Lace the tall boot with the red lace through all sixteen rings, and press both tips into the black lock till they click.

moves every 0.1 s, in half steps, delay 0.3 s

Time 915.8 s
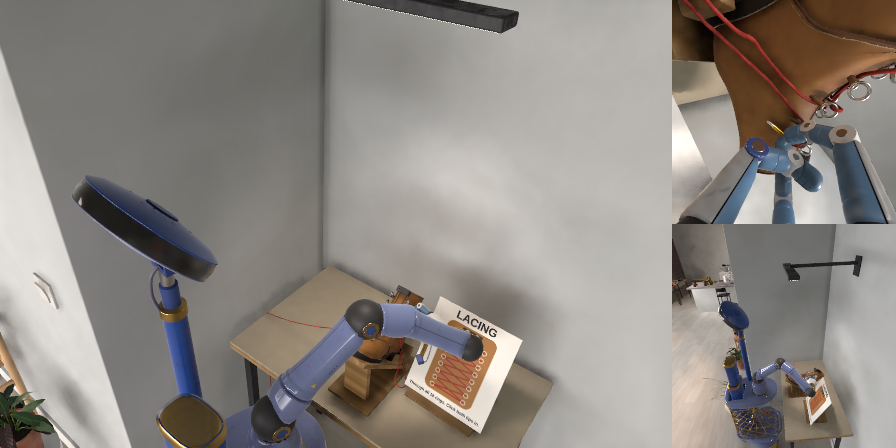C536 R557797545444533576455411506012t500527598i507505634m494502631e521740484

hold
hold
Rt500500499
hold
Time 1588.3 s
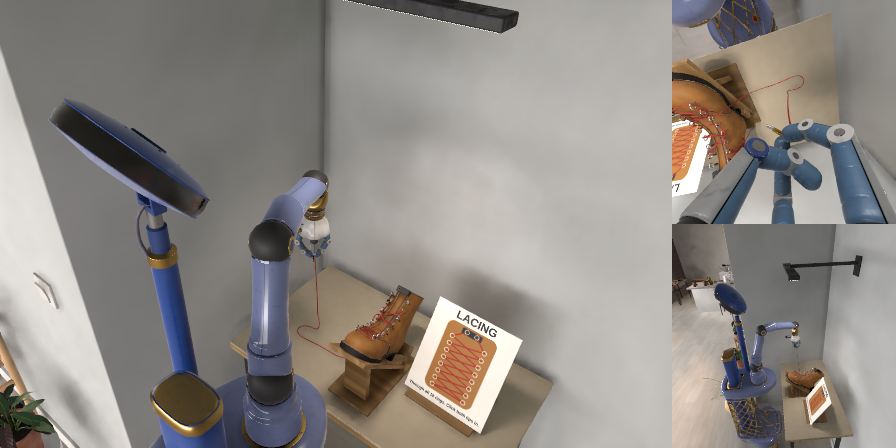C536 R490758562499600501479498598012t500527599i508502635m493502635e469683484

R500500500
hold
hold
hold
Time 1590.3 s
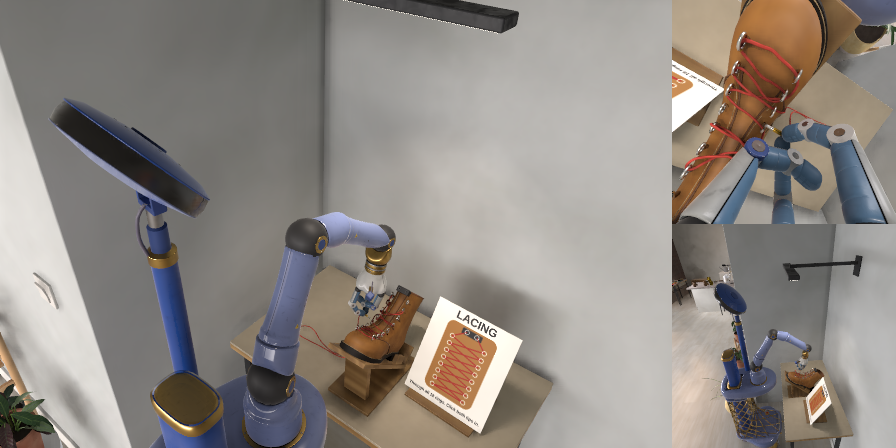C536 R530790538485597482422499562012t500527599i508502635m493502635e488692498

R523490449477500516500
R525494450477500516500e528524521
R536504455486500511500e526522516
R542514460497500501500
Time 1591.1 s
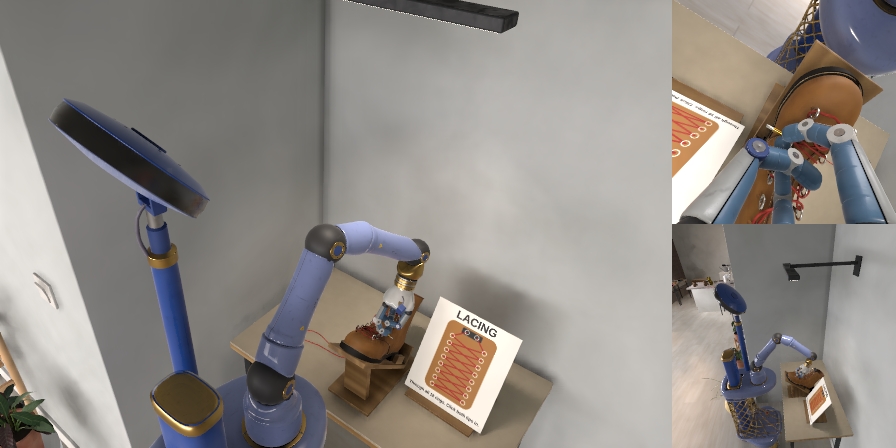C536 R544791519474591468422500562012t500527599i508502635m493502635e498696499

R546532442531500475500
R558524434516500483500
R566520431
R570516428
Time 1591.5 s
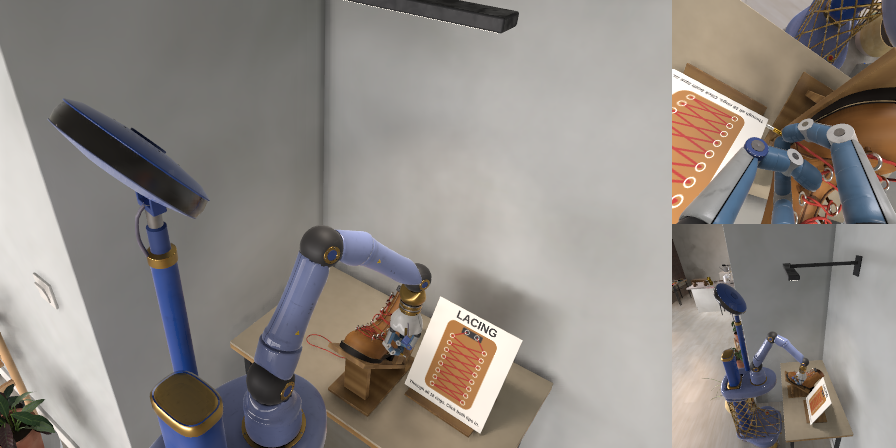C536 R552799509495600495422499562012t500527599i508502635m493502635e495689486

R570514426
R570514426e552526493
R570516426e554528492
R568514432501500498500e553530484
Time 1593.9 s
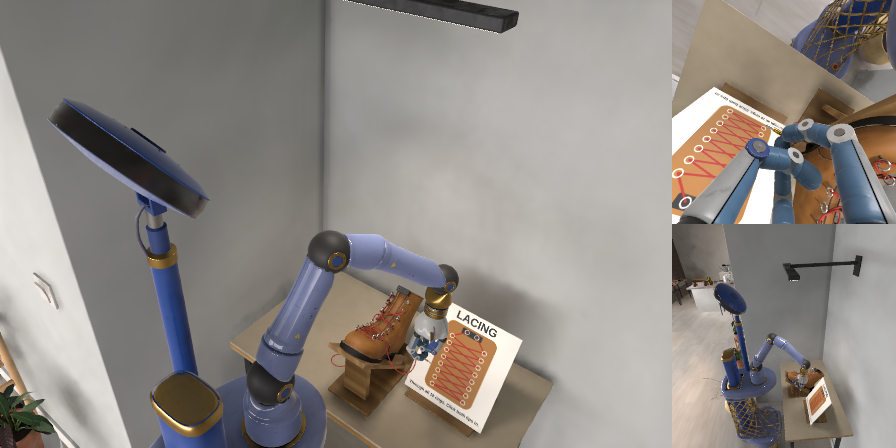C536 R559784503488598484422501562012t500527599i508502635m493502635e497690487

R442526561478500519500
R444522552486500511500
R450516543
R452512538
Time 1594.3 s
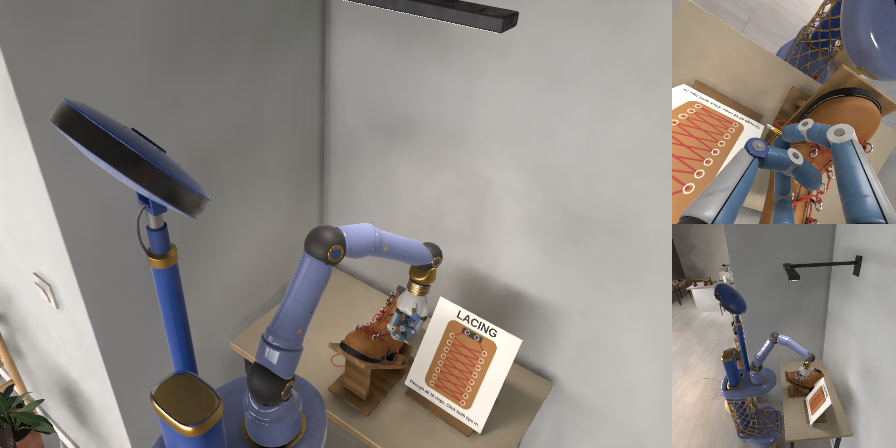C536 R547786515477592470422501562012t500527599i508502635m493502635e498696499

R455508537
R466508537508502497500
R479510537516500490500
R497512536522500481500
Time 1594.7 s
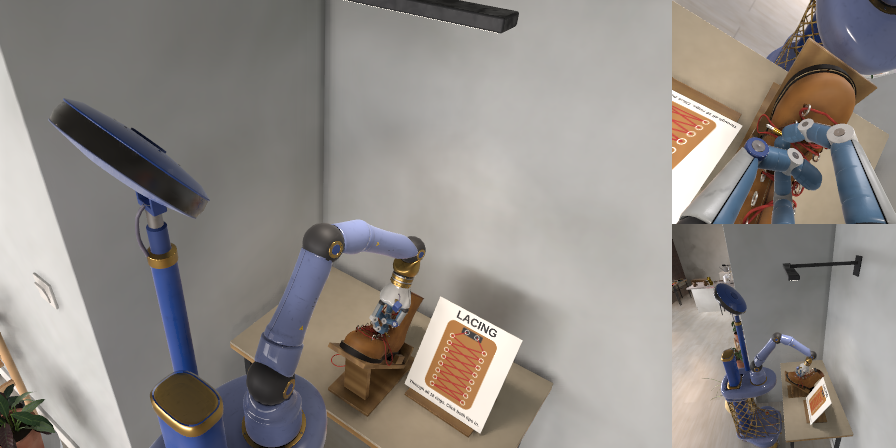C536 R537789524474590466422501562012t500527599i508502635m493502635e494697502

R510514535523498473500
R516514529512496464500
R514510524499492458500
R509510515497494468500
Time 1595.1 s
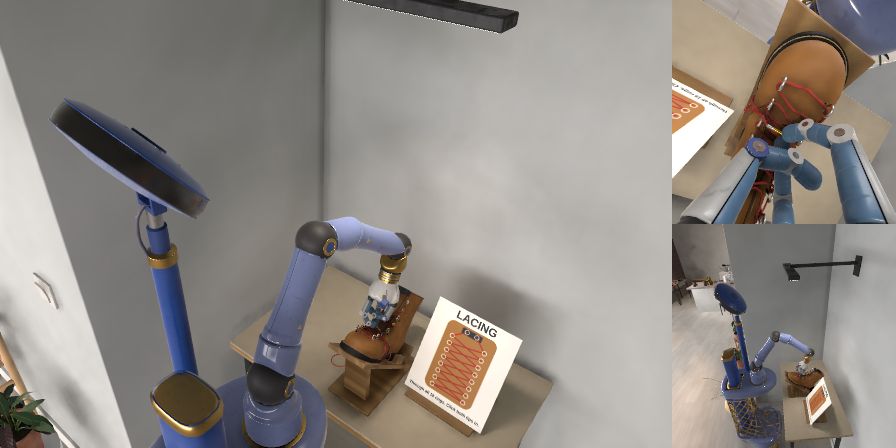C536 R534792532483596476422501562012t500527599i508502635m493502635e490693500

R506512505499496482500
R505508498500498491500
hold
hold
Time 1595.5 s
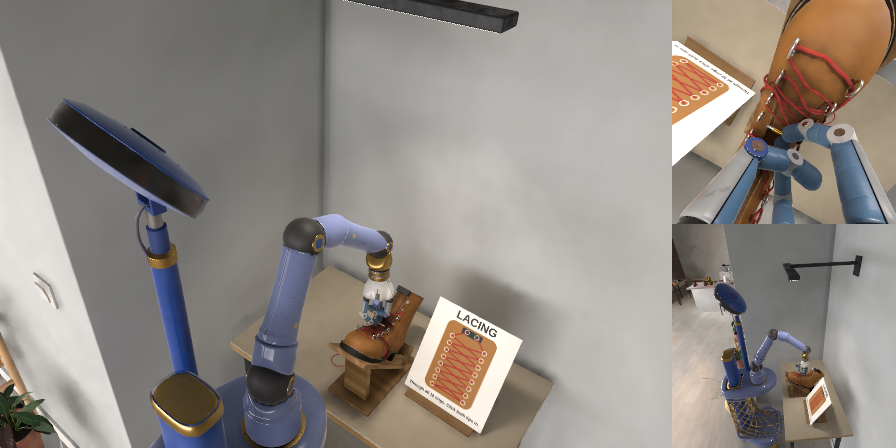C536 R537795537508597478422520559012t500527599i508502635m493502635e484692501

hold
R502504495
R504508491
R507508490
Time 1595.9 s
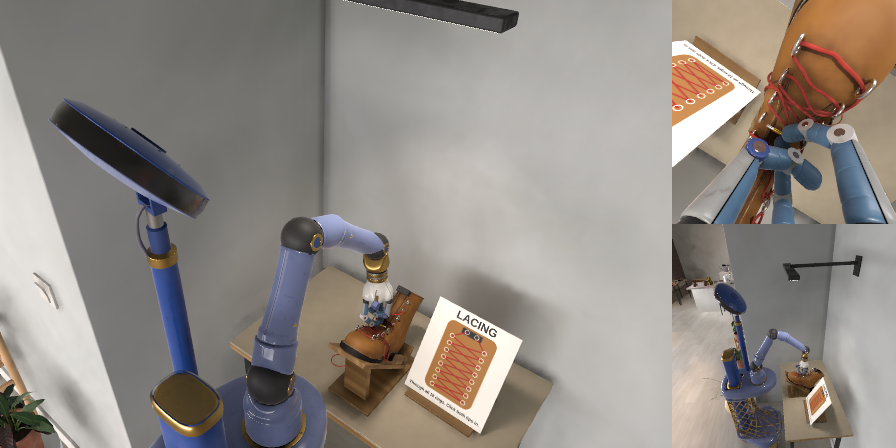C536 R537795536509597477422521559012t500527599i508502635m493502635e484692501

R508502493
R508500493
R507502494
R506500496
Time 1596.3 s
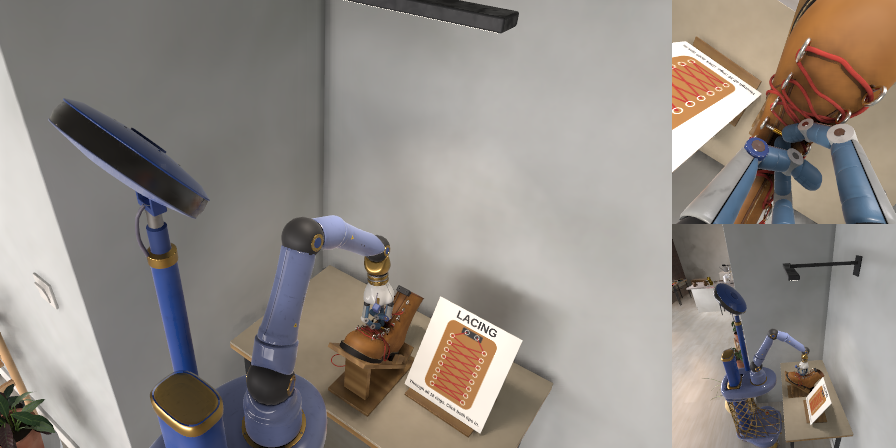C536 R538796535509597478422521559012t500527599i508503635m493502635e484692500

R506500496
R506500496
R506502496
R507502494
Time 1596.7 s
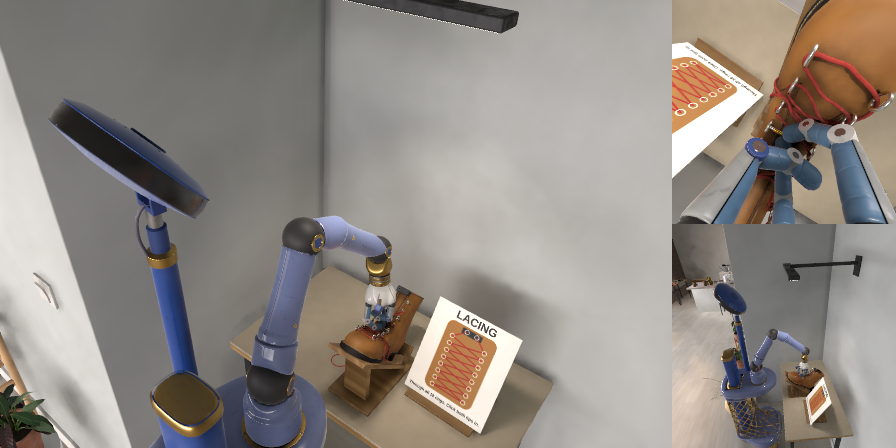C536 R540796534509597478422521559012t500527599i508503635m493503635e485692500

R507500494
R510498493
R511496494
R509494495
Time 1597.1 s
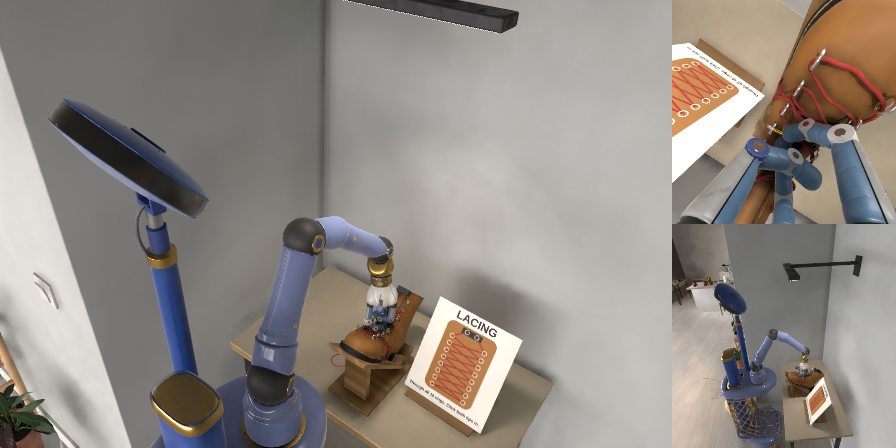C536 R540796533509597478422521559012t500527599i508503635m493503635e485692500

R506494496
R504494495
R506494496
hold
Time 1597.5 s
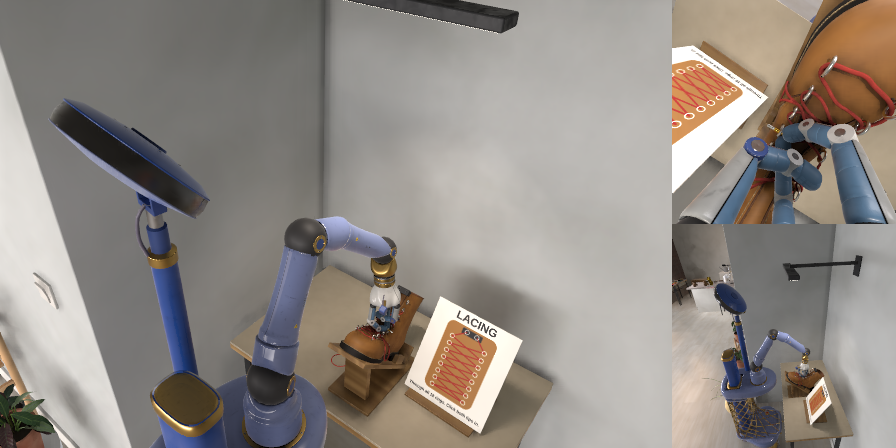C536 R542795532509597477422521559013t500527599i508503635m493504635e486692499

Rt500500498
hold
hold
Rt500477529i498498496m501498496
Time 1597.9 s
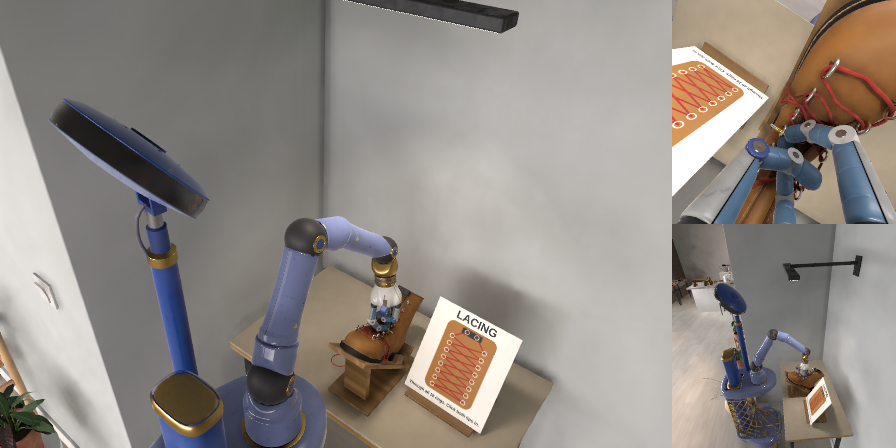C536 R543795532509597477422521559014t500527597i508505636m493506636e486692499

Rt500462534i504501495m496501495
Rt500460528i508503494m491503494
Rt500473512i509503495m490504495
R500498500i504503499m496503499
R499494502i502502502m499501502
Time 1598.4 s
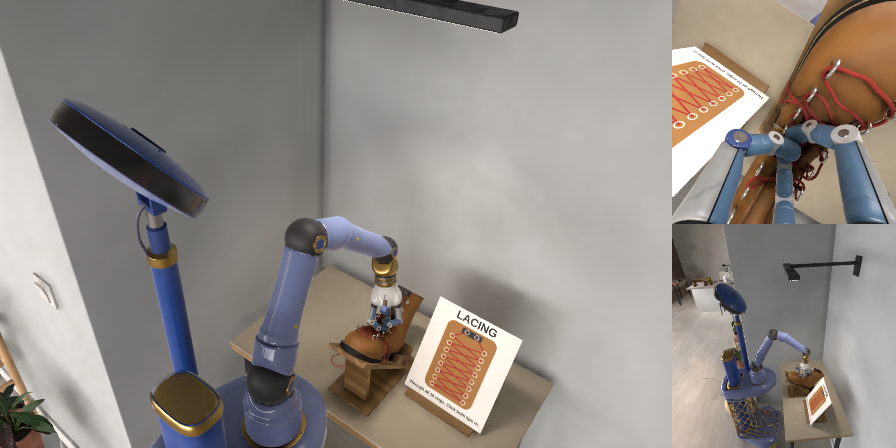C536 R543794531509597477422521559004t500497626i512506633m488506633e486692499

R499488502e492500503
R498486504
R498482505i499500501
R498478504
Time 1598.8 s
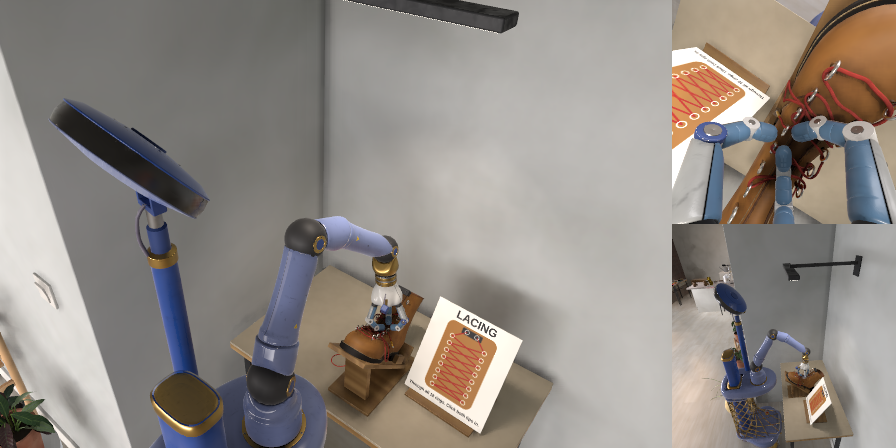C536 R543793532509597477422521559020t500483632i516509632m484509632e485692499

R498480504
R498484504
R498490504
hold
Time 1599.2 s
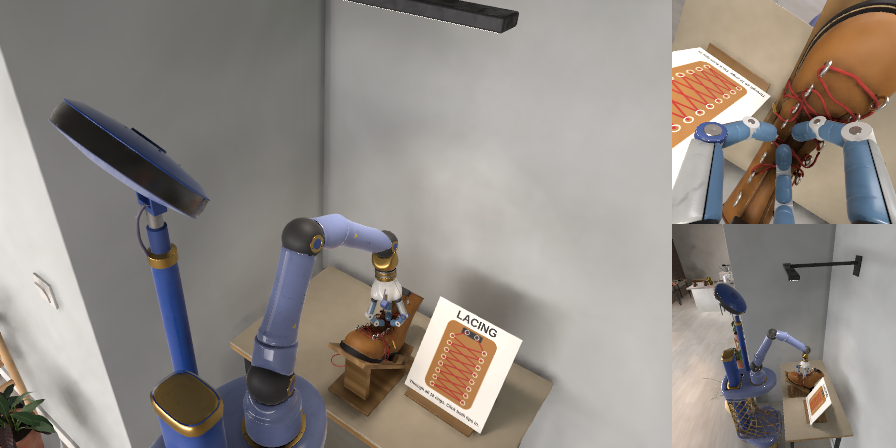C536 R543789533509597477422521559019t500483632i515509633m485508632e484691498

hold
hold
hold
hold
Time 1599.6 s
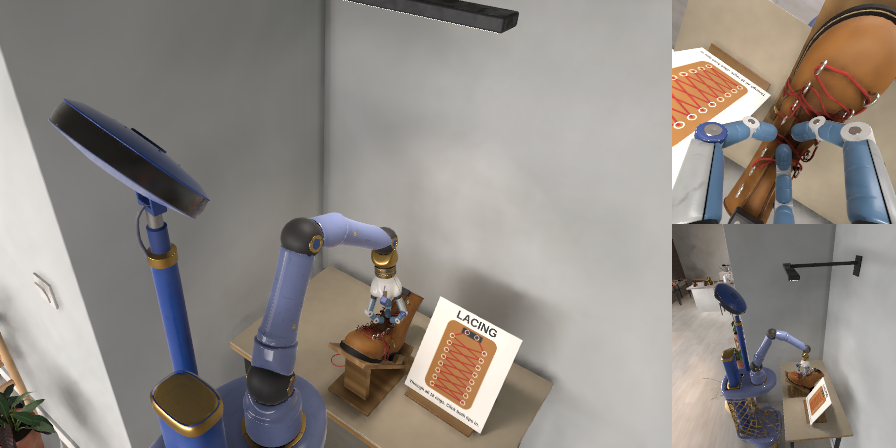C536 R542788533509597477422521559019t500483632i515509633m485508632e484691498

hold
hold
hold
hold
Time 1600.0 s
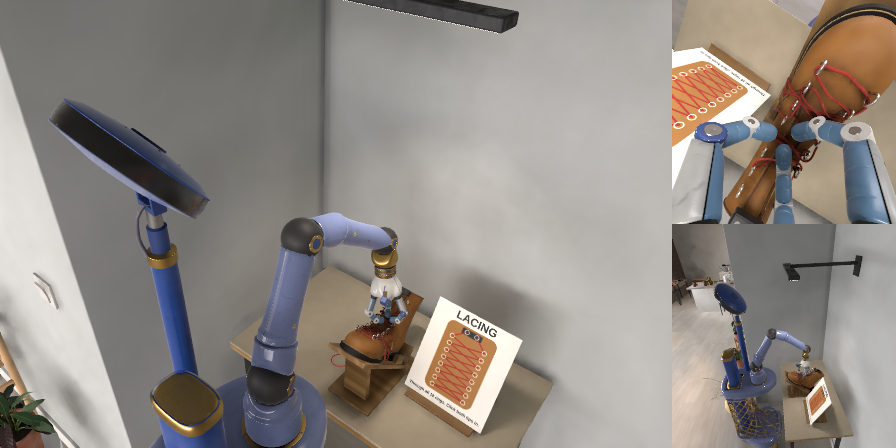C536 R542788533509597477422521559019t500483632i515509633m485508632e484691498

hold
hold
hold
hold
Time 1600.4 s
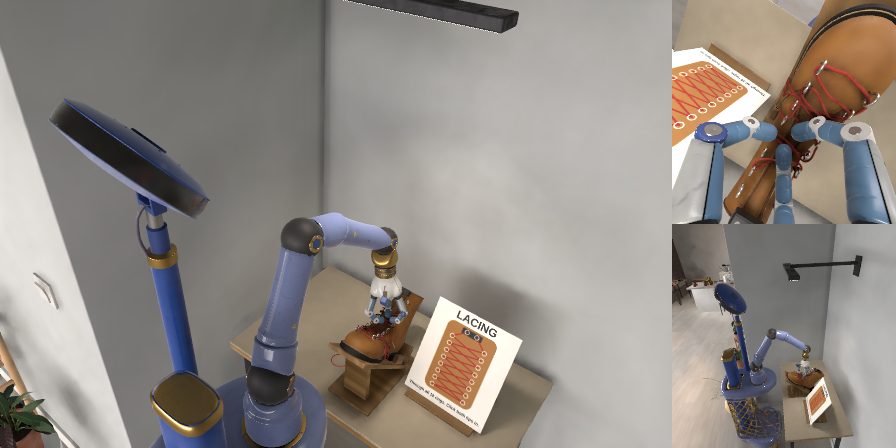C536 R542788533509597477422521559019t500483632i515509633m485508632e484691498

hold
hold
hold
hold
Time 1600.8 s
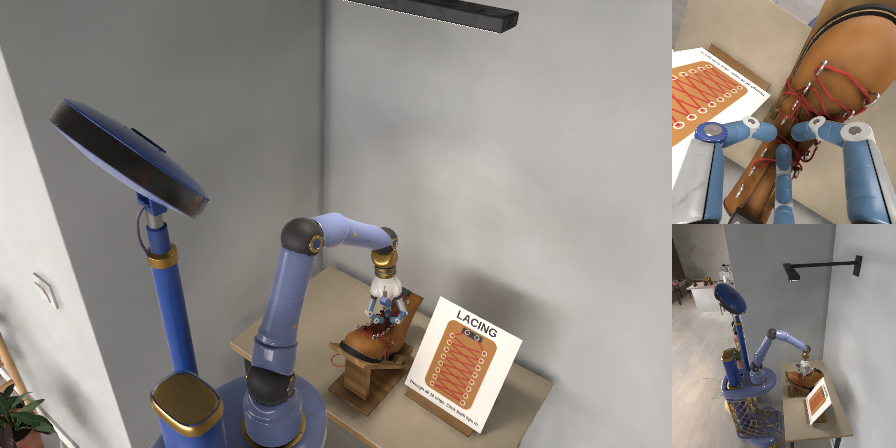C536 R542788533509597477422521559019t500483632i515509633m485508632e484691498

hold
hold
hold
hold
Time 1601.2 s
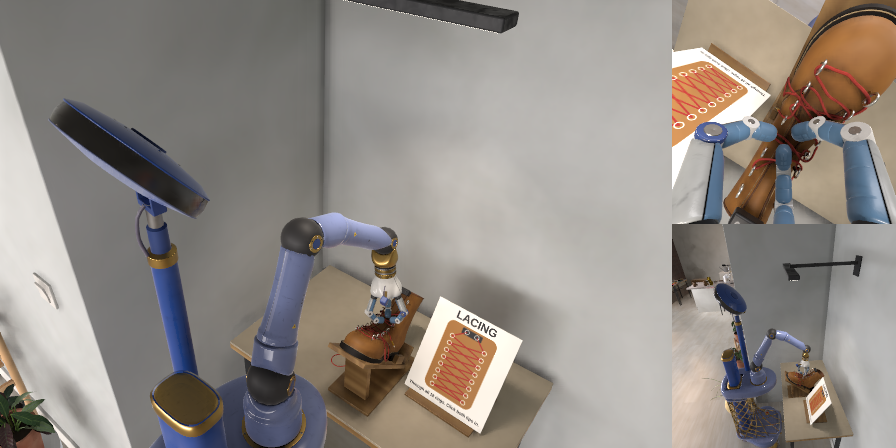C536 R542788533509597477422521559019t500483632i515509633m485508632e484691498

hold
R505502494515502511500
R512506488531504525500
R521508479549506537500
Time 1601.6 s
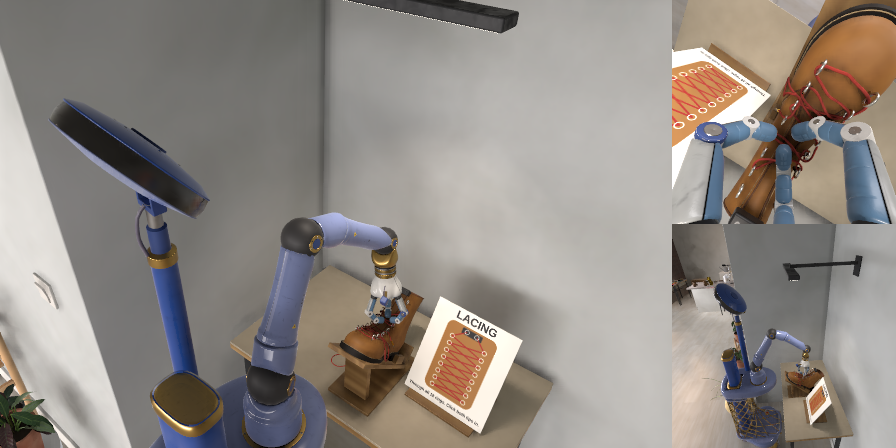C536 R542788533509597477422521559019t500483632i515509633m485508632e484691498

R522510475561508545500
R524512476567508546500
R524518480566508547500
R527532484558500557500
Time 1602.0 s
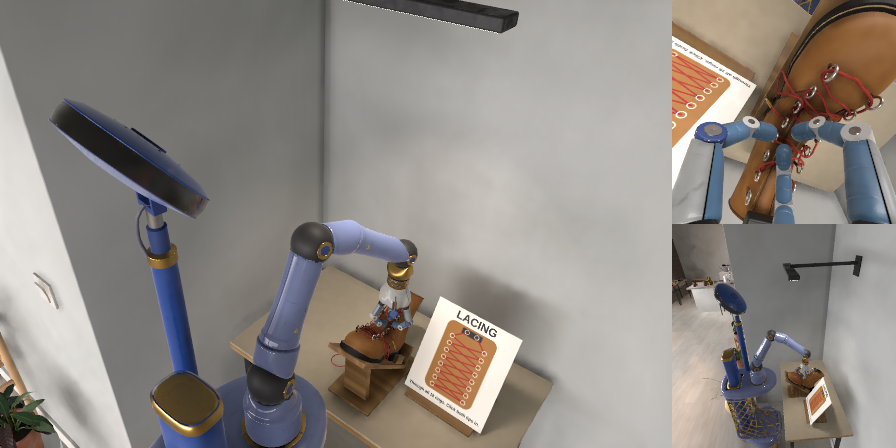C536 R545790530485598509424483562019t500483632i515509633m485508632e493689489

R527548488547490565500e649604506
R527562494537482569500
R521566496531478569500
R514556498525480557500
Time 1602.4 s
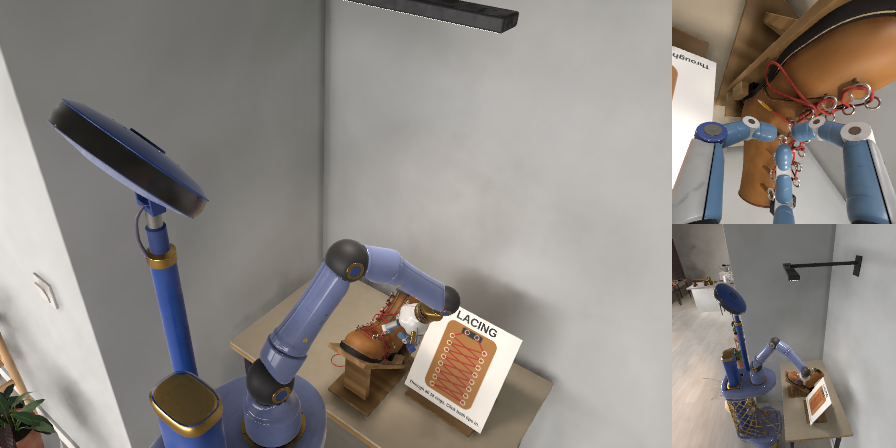C536 R550797528444570545445428542019t500483632i515509633m485508632e517701485

R509540500518486539500
R503520499511494520500
hold
hold
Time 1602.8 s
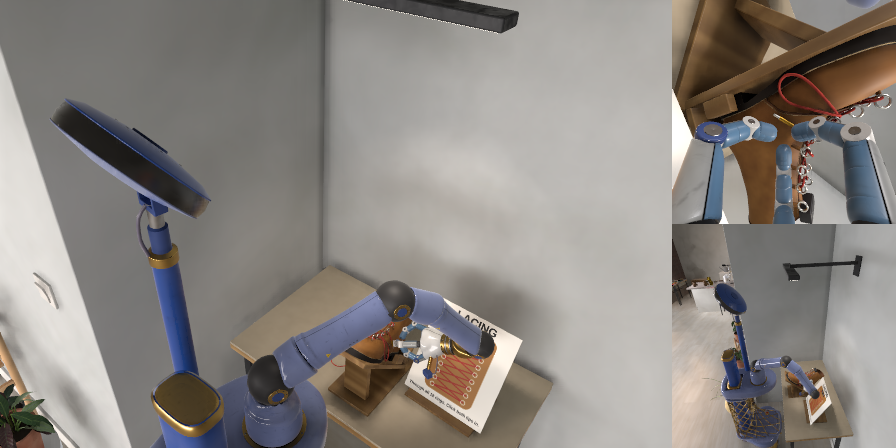C536 R552806528419539544469408524019t500483632i515509633m485508632e540731485

hold
hold
Rt500500502
Rt500504504
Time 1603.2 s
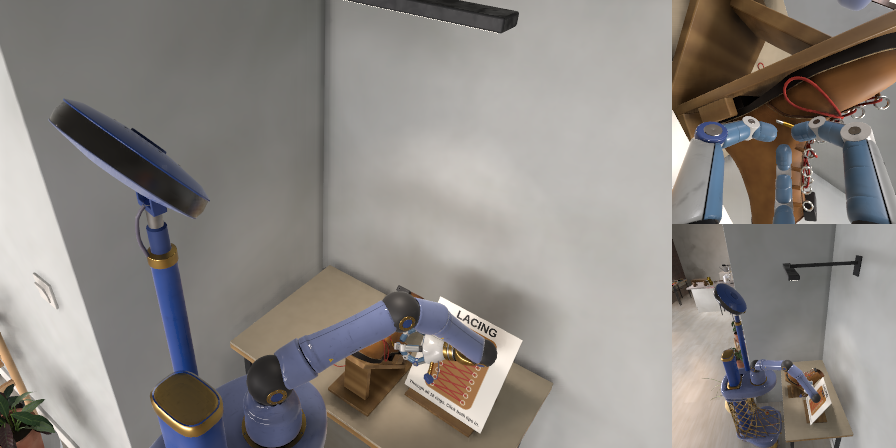C536 R552807527418537544471407523019t500483632i515509633m485508632e541734485

Rt500506501
Rt500510495
Rt500510495
Rt500510495
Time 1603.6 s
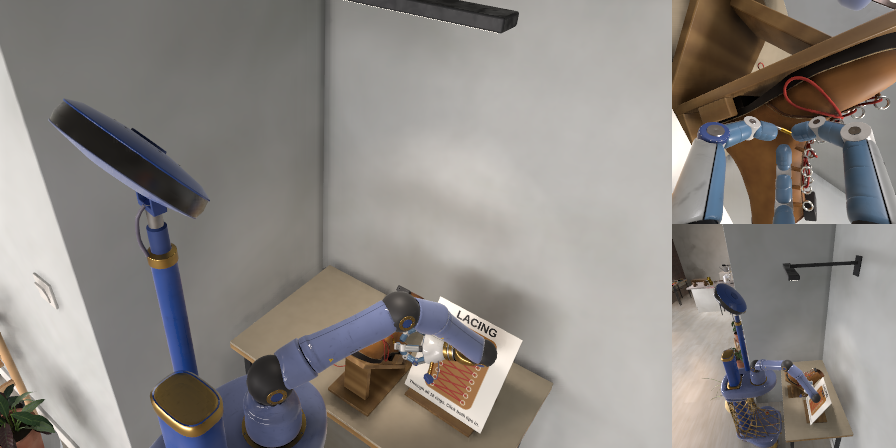C536 R552807527418537544471407523017t500486635i515509633m485508632e541734485

Rt500510494
Rt500509494
Rt500509494
Rt500509493
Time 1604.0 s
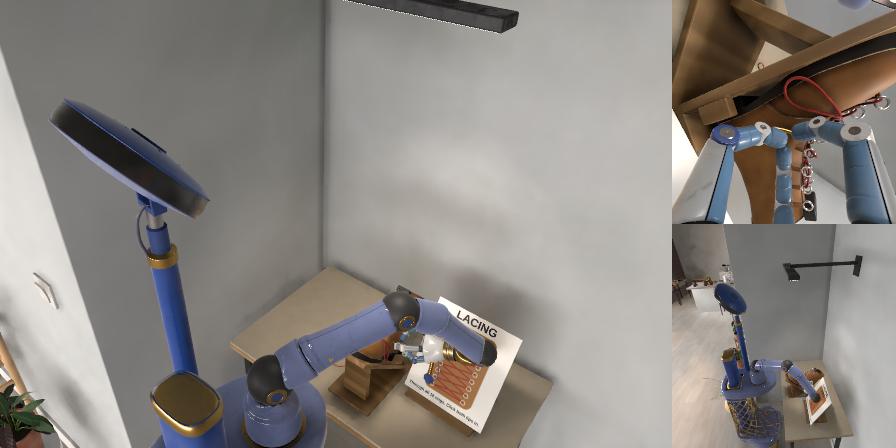C536 R552807527418537544471407523009t500498628i515509633m485508632e541734485

Rt500508493
Rt500508493
Rt500508492
Rt500507492
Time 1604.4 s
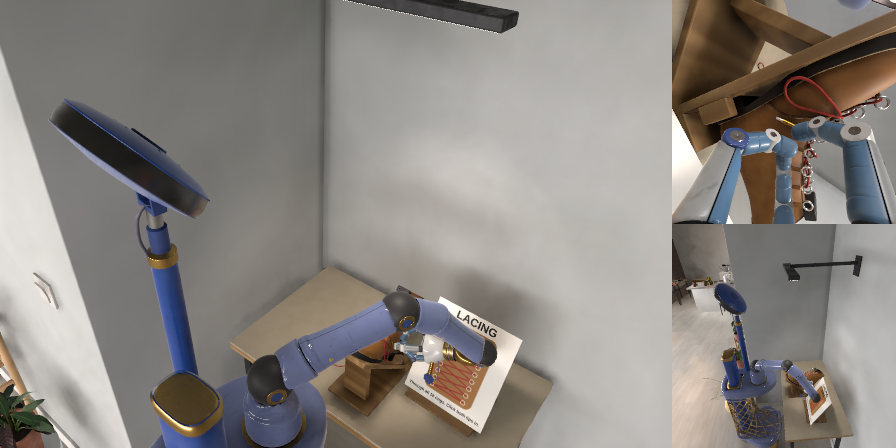C536 R552807527418537544471407523013t500509620i515509633m485508632e541734485

Rt500507492
Rt500506492
Rt500506492
Rt500506492
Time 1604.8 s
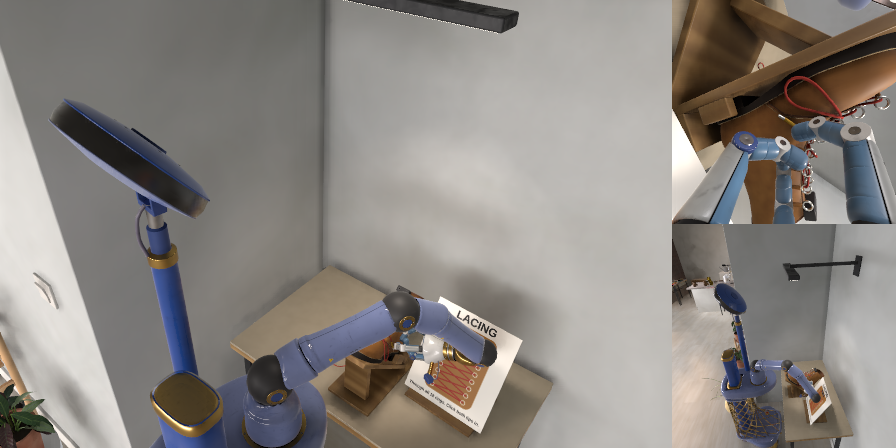C536 R552807527418537544471407523019t500518611i515509633m485508632e541734485

R493498501t500505493e501494492
R480498504e498484490
R477498507e495482491
R480502506t500501500e497488492
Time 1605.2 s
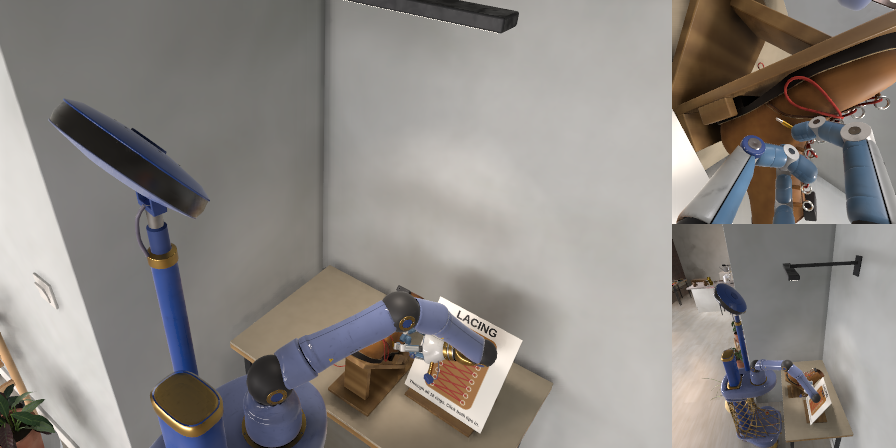C536 R551807528418537544471407523024t500525601i515509633m485508632e541733484

R489502504e499494493
R497500503t500501501
hold
Rt500500498
